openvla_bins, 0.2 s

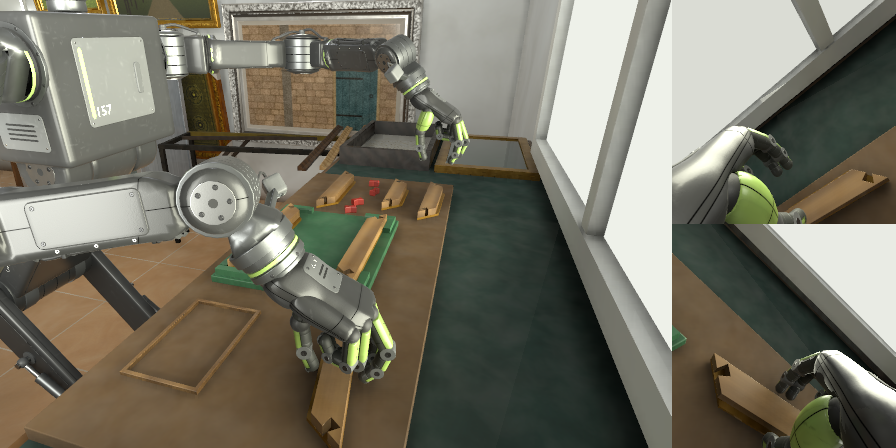R 3 151 462, 0 91 41, 99 6 -13, 43, tips 15 18 124, 23 76 125, 6 76 125, -10 40 66, -22 39 60. L 215 -144 896, 0 91 41, -95 -13 30, 43, tips 15 -18 124, 23 -75 125, 6 -76 125, -10 -40 66, -22 -39 59. Base. Camera 368, 0 -91 -41

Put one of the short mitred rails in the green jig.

128 130 129 128 128 128 115 128 128 128 128 128 128 128 128 128 128 128 128 128 128 128 128 128 128 128 128 128 115 128 128 128 128 128 128 128 128 128 128 128 128 128 128 128 128 128 128
